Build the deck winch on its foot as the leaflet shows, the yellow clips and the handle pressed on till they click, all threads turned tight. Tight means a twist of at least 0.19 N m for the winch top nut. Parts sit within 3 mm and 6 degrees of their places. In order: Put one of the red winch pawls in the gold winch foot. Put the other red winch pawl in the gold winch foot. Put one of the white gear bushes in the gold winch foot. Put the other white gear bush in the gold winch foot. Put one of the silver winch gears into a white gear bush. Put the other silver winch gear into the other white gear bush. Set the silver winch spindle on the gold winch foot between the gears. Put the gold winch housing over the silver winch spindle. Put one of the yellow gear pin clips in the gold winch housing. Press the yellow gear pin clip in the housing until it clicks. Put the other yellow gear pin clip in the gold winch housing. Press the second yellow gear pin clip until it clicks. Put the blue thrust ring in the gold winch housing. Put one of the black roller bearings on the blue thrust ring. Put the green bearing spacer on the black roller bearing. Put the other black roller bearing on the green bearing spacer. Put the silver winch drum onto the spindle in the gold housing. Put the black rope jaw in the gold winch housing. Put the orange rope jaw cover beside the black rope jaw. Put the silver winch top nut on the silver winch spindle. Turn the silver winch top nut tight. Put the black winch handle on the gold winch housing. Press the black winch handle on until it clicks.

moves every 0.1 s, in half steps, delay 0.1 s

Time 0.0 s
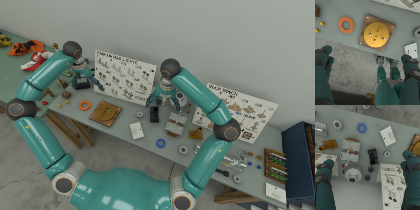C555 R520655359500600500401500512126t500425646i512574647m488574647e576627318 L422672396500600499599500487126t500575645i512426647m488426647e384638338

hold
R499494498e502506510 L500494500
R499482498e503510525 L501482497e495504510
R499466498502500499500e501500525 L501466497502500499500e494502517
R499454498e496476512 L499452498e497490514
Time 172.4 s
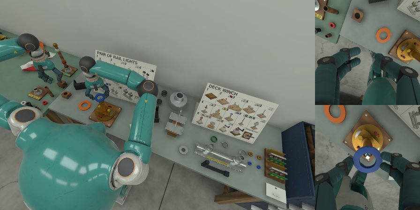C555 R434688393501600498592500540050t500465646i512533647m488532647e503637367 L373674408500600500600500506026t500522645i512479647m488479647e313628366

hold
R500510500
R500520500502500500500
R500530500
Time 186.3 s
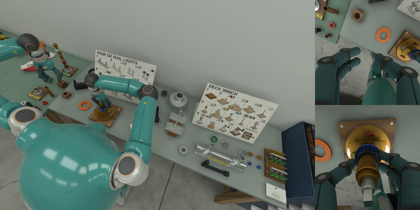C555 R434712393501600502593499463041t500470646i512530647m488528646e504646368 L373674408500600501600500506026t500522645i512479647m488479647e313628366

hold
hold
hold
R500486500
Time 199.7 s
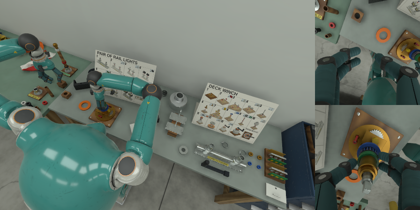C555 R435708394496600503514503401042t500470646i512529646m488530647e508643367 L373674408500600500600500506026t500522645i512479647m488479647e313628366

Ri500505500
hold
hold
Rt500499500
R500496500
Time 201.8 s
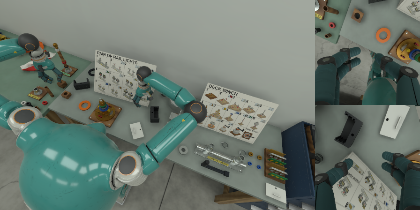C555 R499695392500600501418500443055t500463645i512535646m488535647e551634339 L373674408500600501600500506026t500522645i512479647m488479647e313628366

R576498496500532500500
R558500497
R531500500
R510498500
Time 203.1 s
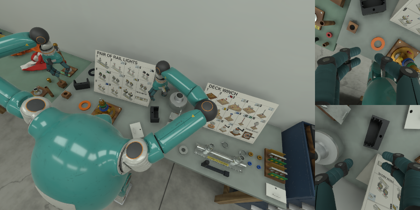C555 R520695406500600500408500461055t500463645i512535646m488535647e563635341 L379675423500600500600500506026t500522645i512479647m488479647e318628379

hold
hold
hold
hold
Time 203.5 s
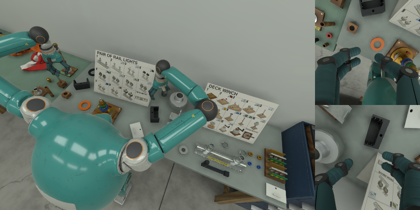C555 R520694404500600501408500461055t500463645i512535646m488535647e563634343 L379674421500600501600500506026t500522645i512479647m488479647e319628381

hold
hold
R498498498
hold
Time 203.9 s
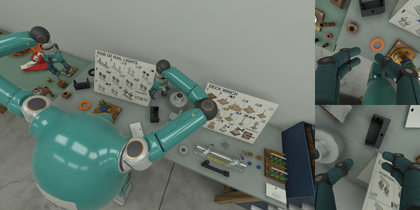C555 R520694405500600500408500461055t500463645i512535646m488535647e563634343 L379674422500600501600500506026t500522645i512479647m488479647e319628381

hold
R509514516
R520528532
R530542546
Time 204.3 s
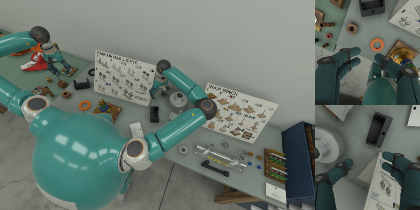C555 R521696407500600500408500461055t500463645i512535646m488535647e563635344 L379674422500600501600500506026t500522645i512479647m488479647e319628381

R534552557
R535556565
R534558567
R532558569
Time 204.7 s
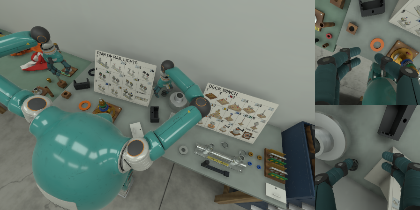C555 R528707420500600500408499461055t500463645i512535646m488535647e560642351 L379674422500600501600500506026t500522645i512479647m488479647e319628381

R528556570500500498500
R524554570
R520550565
R517542552
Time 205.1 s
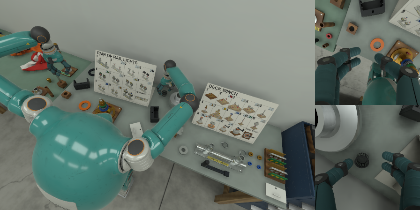C555 R534719435500600499408500461055t500463645i512535646m488535647e552650361 L379674422500600501600500506026t500522645i512479647m488479647e319628381

R513530539
R506516521
hold
hold
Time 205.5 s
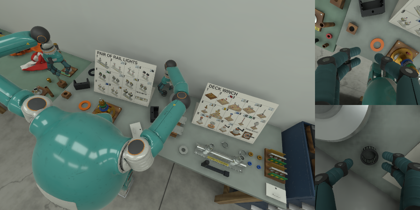C555 R536725442500600500408500461055t500463645i512535646m488535647e544656368 L379674422500600501600500506026t500522645i512479647m488479647e319628381

hold
R497512504t500501500i500499500m500499500
R493524505t500505500i500497500m500496500
R493534503t500503500m500497500
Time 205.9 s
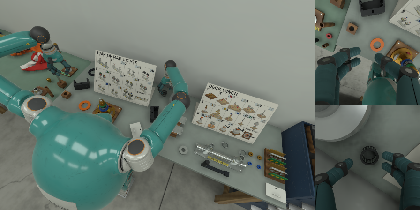C555 R535726442500600500408500461054t500464645i512535646m488535647e544656368 L379674422500600501600500506026t500522645i512479647m488479647e319628381

R498534502i500498500
R498528500t500506499i500495499m500495499
R500520500t500502500i500499500m500499500
R500512500t500505499i500497499m500496499
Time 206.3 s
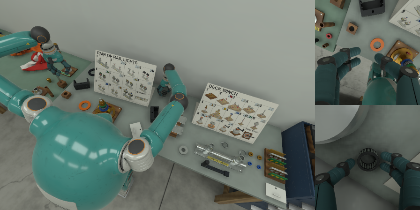C555 R535733442500600500408500461045t500469645i512531646m488531646e542660369 L379674422500600500600500506026t500522645i512479647m488479647e319628381

Rt500498500i500500501m500501500
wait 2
Rt500504501i500495500m500496501
hold
Ri500494499
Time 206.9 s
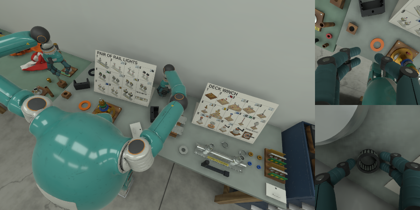C555 R535734442500600500408500461045t500469645i512530647m488531646e542661369 L379674422500600501600500506026t500522645i512479647m488479647e319628381

Rt500505500i500495500m500494500
Rt500501500i500495500m500499500
Rt500504499i500499500m500497499
Rt500507498i500497499m500495499
Rt500509497i500496498m500495498
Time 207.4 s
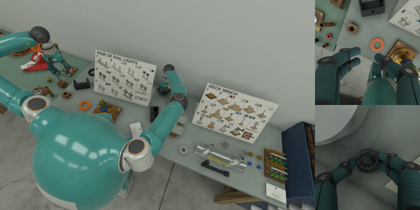C555 R535734442500600500408500461037t500472646i512526647m488527647e542661369 L379674422500600500600500506026t500522645i512479647m488479647e319628381

R500490500i500495499m500494499
R500474500t500508498m500494498
R500470500i500494499
R500484498m500493498
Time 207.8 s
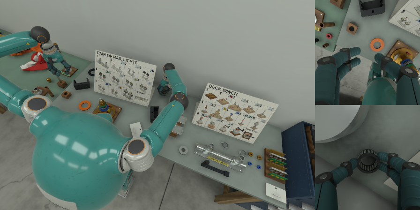C555 R535730442500600500408500461035t500474645i512526647m488527647e543660369 L379674422500600500600500506026t500522645i512479647m488479647e319628381

hold
hold
hold
R493482480
R489462459500498500500
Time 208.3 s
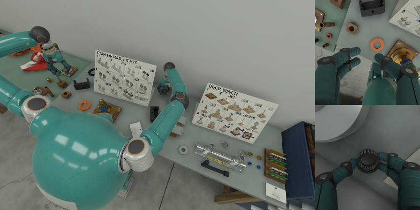C555 R535729442500600500408500461035t500474645i512526647m488527647e543658368 L379674422500600500600500506026t500522645i512479647m488479647e319628381

R485442440500488500500
R477434429498476500500
R465430424498468502500
R452432428498464502500
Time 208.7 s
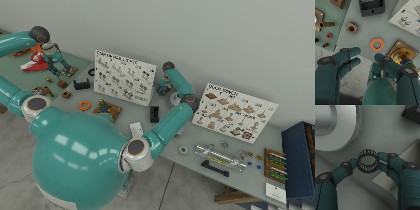C555 R531719430501600500412501453035t500474645i512526647m488527647e554650359 L379674422500600500600500506026t500522645i512479647m488479647e319628381

R439436436498462500500e518454471
R427440446500462500500
R415448456498464502500
R405456466498464502500
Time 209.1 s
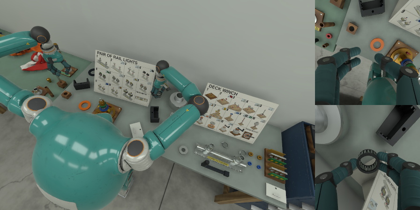C555 R519705416501600501428501431035t500474645i512526647m488527647e558641353 L379674422500600500600500506026t500522645i512479647m488479647e319628381

R398462479498462500500
R395470487498462500500
R392474490498462502500
R392476490500464500500
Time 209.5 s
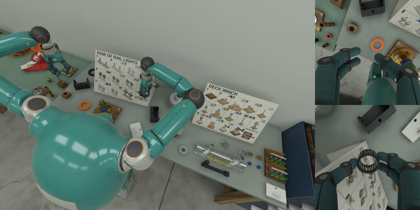C555 R498696411501600500449500414035t500474645i512526647m488527647e552637359 L379674422500600500600500506026t500522645i512479647m488479647e319628381

R392478488500464500500
R391480484500464500500
R392480480500464502500
R393482474500462502500
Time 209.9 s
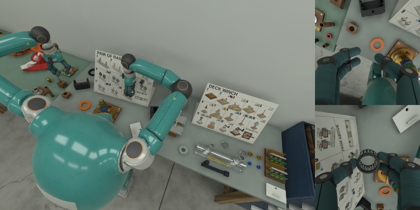C555 R475692408502600499474500403035t500474645i512526647m488527647e538634369 L379674422500600500600500506026t500522645i512479647m488479647e319628381

R396486470500462500500
R396486466500464500500
R399488463500468500500
R405490462500474500500
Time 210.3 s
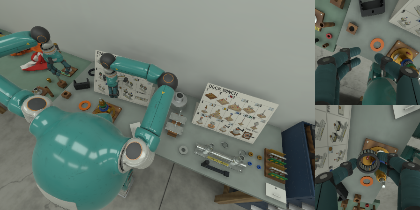C555 R452688402502600500502500400035t500474645i512526647m488526647e522632376 L379674422500600500600500506026t500522645i512479647m488479647e319628381

R423494465500486500500
R444496473500496502500
R470498486
hold
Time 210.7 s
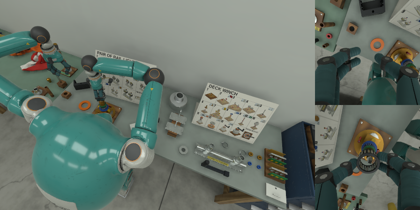C555 R436687394502600500514499401035t500474645i512526647m488526647e508630379 L379674422500600500600500506026t500522645i512479647m488479647e319628381

hold
hold
R500508498
R500518498498500498500
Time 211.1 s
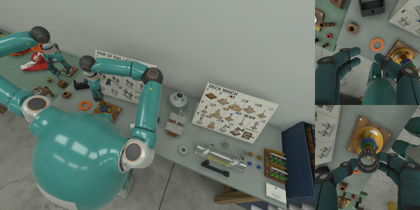C555 R435687394501600500514499401035t500474645i512526647m488526647e508630379 L379674422500600500600500506026t500522645i512479647m488479647e319628381

R500530500
R500536502
R500534500
R500526500
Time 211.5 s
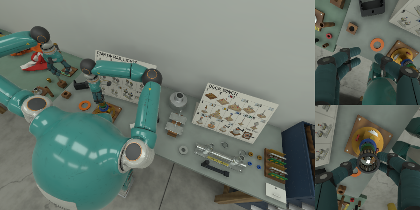C555 R434693394503600499514499401035t500474645i512526647m488526647e507633380 L379674422500600500600500506026t500522645i512479647m488479647e319628381

R500520500
R500518500
R500522500
R500528500
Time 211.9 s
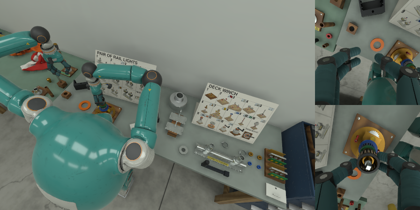C555 R435698394502600499514499401035t500474645i512526647m488526647e507635381 L379674422500600501600500506026t500522645i512479647m488479647e319628381

R500524500t500507499i500493498m500494499
R500516500
R500508500
R500504500
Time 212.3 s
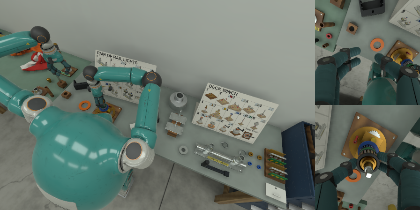C555 R434702394502600499514499401035t500473646i512525647m488526647e507638381 L379674422500600500600500506026t500522645i512479647m488479647e319628381

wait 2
R500500500
hold
Rt500506499i500496499m500496500
Rt500502500i500499500m500499500
Rt500499500i500501500m500501500
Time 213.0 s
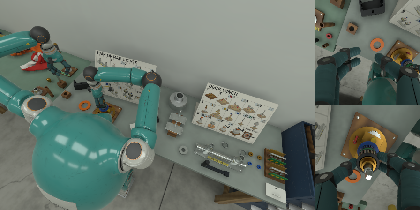C555 R434703394502600499514499401035t500473646i512525646m488526647e507638381 L379674422500600500600500506026t500522645i512479647m488479647e319628381

Rt500498500i500502500m500502500
Rt500496500i500503500m500503500
Rt500496500i500504500m500504500
Rt500489500i500511500m500511500
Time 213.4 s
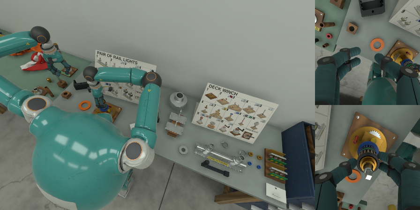C555 R434703394502600499514499401040t500471646i512527647m488528647e507638381 L379674422500600500600500506026t500522645i512479647m488479647e319628381

Rt500486500i500515500m500514500
Rt500488499
hold
hold
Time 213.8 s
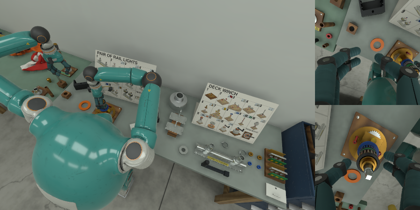C555 R434703394502600499514499401066t500458646i512540647m488541647e507638381 L379674422500600500600500506026t500522645i512479647m488479647e319628381

hold
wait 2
R500496500
R502474500
R510450502
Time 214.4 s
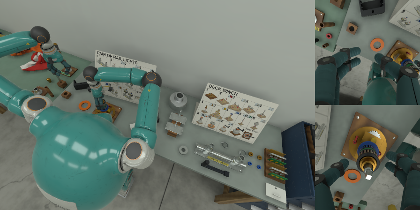C555 R434703394502600499514499401071t500455645i512543647m488543647e507638381 L379674422500600500600500506026t500522645i512479647m488479647e319628381

R537446507
R569458513
R592480517e582488477
R602498519
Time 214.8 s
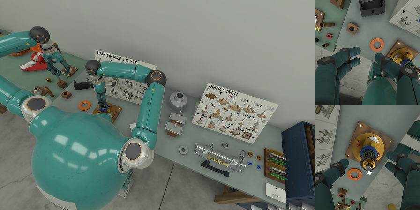C555 R442693395502600499514499401071t500455645i512543647m488543647e514633379 L379674422500600501600500506026t500522645i512479647m488479647e319628381

R604508519500500500500
R604510519
R604510519
R604510519500500500500
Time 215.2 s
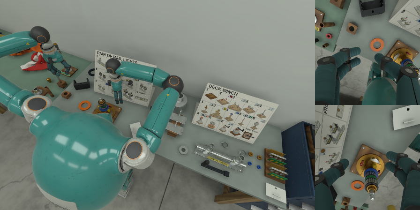C555 R464693399502600499514499401071t500455645i512543647m488543647e533634372 L379674422500600501600500506026t500522645i512479647m488479647e319628381

R606510520
R607510518
R605512517
R605512517
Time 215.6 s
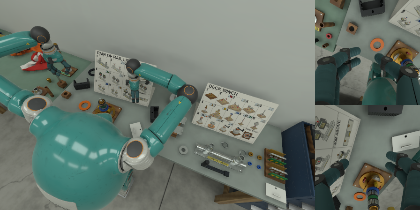C555 R487695404501600499514499401071t500455645i512543647m488543647e549638362 L379674422500600501600500506026t500522645i512479647m488479647e319628381

R605512517
R605512517
R604512519502500500500
R604512521
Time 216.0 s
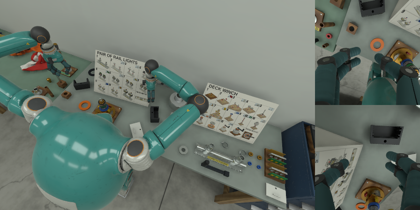C555 R509698407501600499514499401071t500455645i512543647m488543647e559640352 L379674422500600501600500506026t500522645i512479647m488479647e319628381

R602512523
R601514527e514504478
R602516529
R602514531
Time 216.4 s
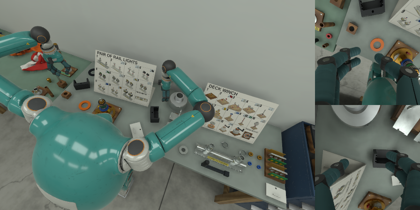C555 R531701413500600500514500401071t500455645i512543647m488543647e564643345 L379674422500600501600500506026t500522645i512479647m488479647e319628381

R596516530
R590514529
R575512524
R556508517
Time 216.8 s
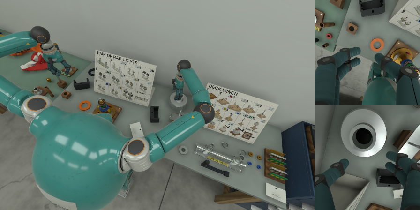C555 R552704419499600500514500401071t500455645i512543647m488543647e564645345 L379674422500600500600500506026t500522645i512479647m488479647e319628381

R531504508
hold
hold
hold
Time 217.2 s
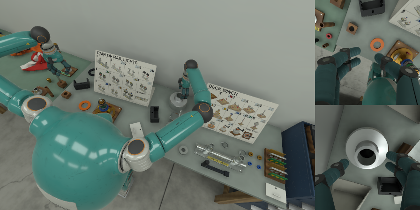C555 R559705422499600500514500401071t500455645i512543647m488543647e564646346 L379674422500600501600500506026t500522645i512479647m488479647e319628381

R493514503t500501500i500499500m500500499
R491530504t500512499i500492499m500492499
R491540502t500504500i500497500m500497500
R496540501t500511499i500491499m500491499
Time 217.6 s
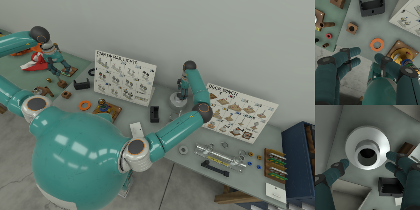C555 R558708422500600500514500401067t500457645i512541647m488542646e564648347 L379674422500600501600500506026t500522645i512479647m488479647e319628381

R498534500t500498500i500501500m500500501
R500526500i500501500m500501500
hold
hold
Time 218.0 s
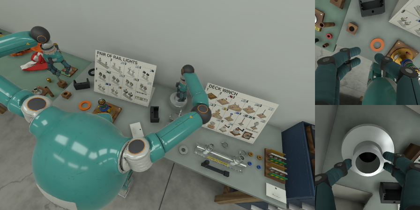C555 R558715422500600500514500401059t500462645i512538646m488538647e564651347 L379674422500600500600500506026t500522645i512479647m488479647e319628381

R500500500
hold
Rt500504500i500496500m500496500
Rt500505500i500495500m500495500
Rm500495500
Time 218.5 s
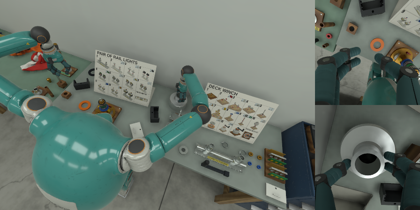C555 R558716422500600500514500401059t500462645i512537646m488538647e564651347 L379674422500600500600500506026t500522645i512479647m488479647e319628381

Rt500505500i500495500m500495500
Rt500499500i500495500m500495500
Ri500500501m500495500
Rt500508499i500495499m500495499
Rt500526493i500482496m500483496
Rt500540484i500470490m500472491
